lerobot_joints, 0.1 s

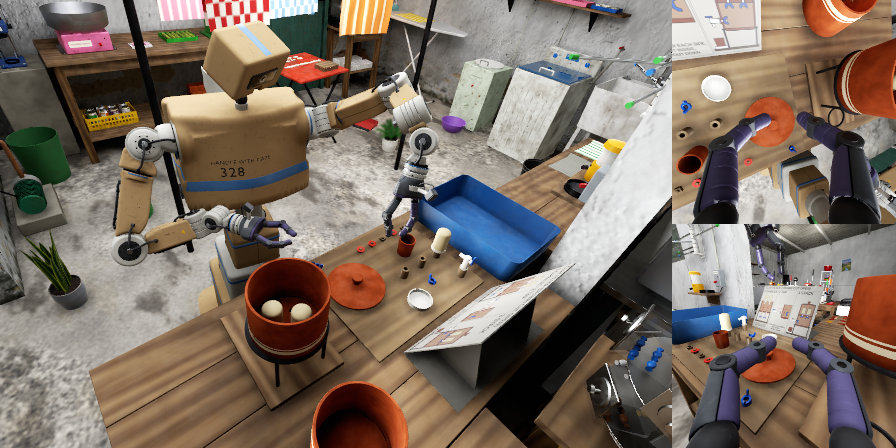R joints 34 27 -95 132 50 -28 102, 350 30 195, 70 71 4, 71 -70 -2, 18, tips 0 -17 146, 0 17 147. L joints 134 28 -125 71 -60 41 -127, 534 255 298, 27 -32 -91, -1 -94 33, 30, tips 0 23 146, 0 -23 147. Torso joints 459. Base. Camera 1058 -247 907, -65 39 -65, 45 89 9
{"right_j1.pos": 33.9, "right_j2.pos": 27.3, "right_j3.pos": -95.0, "right_j4.pos": 131.6, "right_j5.pos": 50.4, "right_j6.pos": -27.6, "right_j7.pos": 101.7, "right_grip.pos": 14, "right_thumb_x.pos": 0.0, "right_thumb_y.pos": -17.0, "right_thumb_z.pos": 145.7, "right_index_x.pos": 0.0, "right_index_y.pos": 17.3, "right_index_z.pos": 146.5, "left_j1.pos": 133.6, "left_j2.pos": 28.1, "left_j3.pos": -124.9, "left_j4.pos": 70.8, "left_j5.pos": -60.5, "left_j6.pos": 41.4, "left_j7.pos": -127.1, "left_grip.pos": 24, "left_thumb_x.pos": 0.0, "left_thumb_y.pos": 23.2, "left_thumb_z.pos": 146.1, "left_index_x.pos": 0.0, "left_index_y.pos": -23.2, "left_index_z.pos": 146.8, "t1.pos": 458.6, "forward.pos": 0.0, "left.pos": 0.0, "turn_left.pos": 0.0}

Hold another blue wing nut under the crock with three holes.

{"right_j1.pos": 33.9, "right_j2.pos": 26.6, "right_j3.pos": -95.0, "right_j4.pos": 131.3, "right_j5.pos": 50.4, "right_j6.pos": -28.0, "right_j7.pos": 101.3, "right_grip.pos": 14, "right_thumb_x.pos": 0.0, "right_thumb_y.pos": -16.3, "right_thumb_z.pos": 145.6, "right_index_x.pos": 0.0, "right_index_y.pos": 17.5, "right_index_z.pos": 146.5, "left_j1.pos": 133.6, "left_j2.pos": 28.7, "left_j3.pos": -125.1, "left_j4.pos": 70.9, "left_j5.pos": -60.4, "left_j6.pos": 41.5, "left_j7.pos": -127.5, "left_grip.pos": 24, "left_thumb_x.pos": 0.0, "left_thumb_y.pos": 23.2, "left_thumb_z.pos": 145.4, "left_index_x.pos": 0.0, "left_index_y.pos": -23.2, "left_index_z.pos": 146.8, "t1.pos": 458.6, "forward.pos": -0.3, "left.pos": 16.4, "turn_left.pos": 0.8}
